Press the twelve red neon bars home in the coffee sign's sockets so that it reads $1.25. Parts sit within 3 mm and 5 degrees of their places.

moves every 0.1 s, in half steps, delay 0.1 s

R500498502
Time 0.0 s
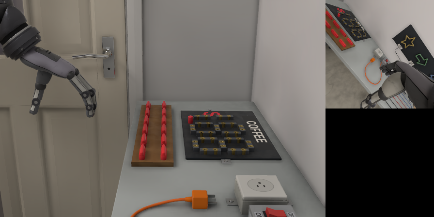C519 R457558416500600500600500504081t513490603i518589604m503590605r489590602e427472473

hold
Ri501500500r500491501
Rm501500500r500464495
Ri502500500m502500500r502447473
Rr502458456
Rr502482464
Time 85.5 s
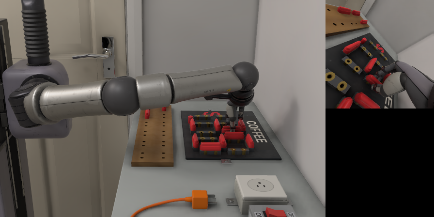C519 R548603506499600502512498599007t510527604i520546605m508547604r491537547e479566461

R498492502
hold
hold
Ri491484492m500486492
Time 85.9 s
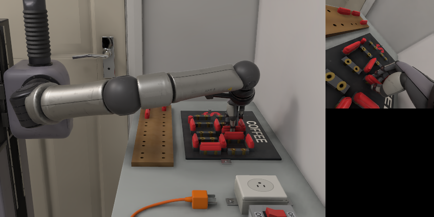C519 R548603506498600501512499599008t511527604i524545605m504548605r491537547e479566461

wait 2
R498496502t503518494i495491496m501492496
Rt501500500i501500500m501500500
Rt500499500i501501500m501502500
R498490502t500498500i501503500m500503500
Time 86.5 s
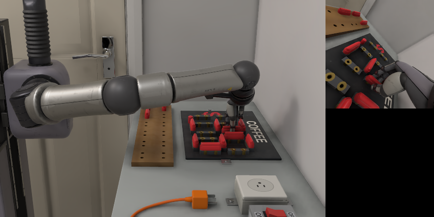C519 R548603506498600502512499599009t511525605i523546606m503549605r491537547e479566461

R498470502t500497500i500503500m500503500
R494450503500502498500t501493499i501511499m500507500r500499502
R472452517498514498500t501496499i499510499m501506500r500499504e479478474
R444466534498530500500t501499500i498507500r500499504
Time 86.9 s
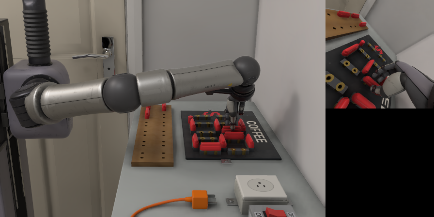C519 R548599506498600502512498599018t511521604i525551605m503553605r491536547e478564462

R416482552498550500500t501501500i496502500m501502500r500499505
R395492562500566500500
R384498568500576500500i498500500r501499504
R382500570502580500500i499500500m501500500e427436464
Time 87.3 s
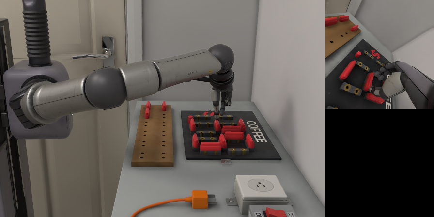C519 R537595513499600500536500593025t512520604i521558605m505558605r491535553e469558451

R386500571502582500500e439426492
R388500569502584500500e448414519
R391500567500586502500e455402548
R391500567500586502500e460396576
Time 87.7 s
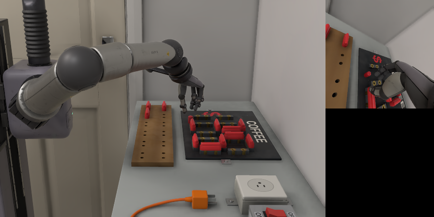C519 R517595525500600500575500566025t512520604i520558605m505558605r492534555e457545448

R386502569500584500500e462396599
R386504569500582500500e470410612
R402516558500568498500e490440601
R427528545500550500500e504466583
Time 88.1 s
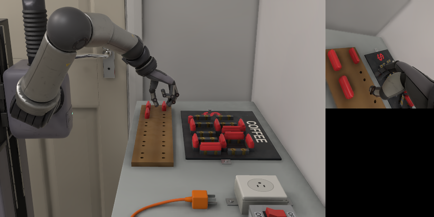C519 R498595536500600500597500522025t512520604i520558605m506558605r492534555e451528463

R459528526500528500500
R481522512
hold
hold
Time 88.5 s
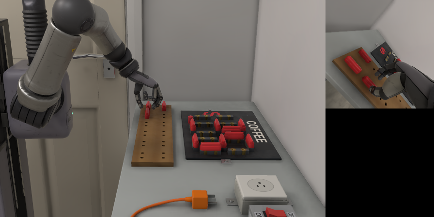C519 R488599542500600499600500500025t512520604i520558605m506558605r492534555e451523474

hold
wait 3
R502502500
hold
hold
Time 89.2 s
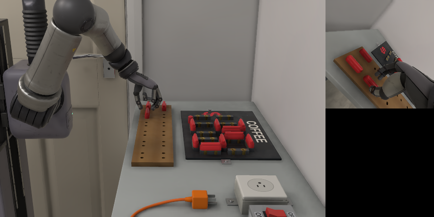C519 R488600542500600500600500500025t512520604i520558605m506558605r492534555e452523474

hold
R500516500t501502500i500497500m500497500
R502530500t501504500i500496500m500496500
R502530500i500496500m500496500
Rt500503500i500496500m500496500
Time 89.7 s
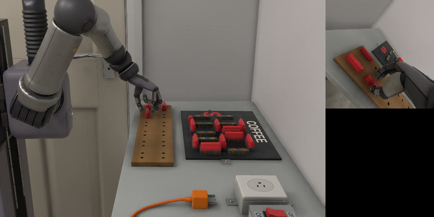C519 R489602542500600500600500500021t513522604i520556605m506556605r492534555e452523475

Rt500503500i500496500m500496500
Ri500496500m500496500
Rt500503500i500495500m500496500
Rt500499500i500495500m500495500
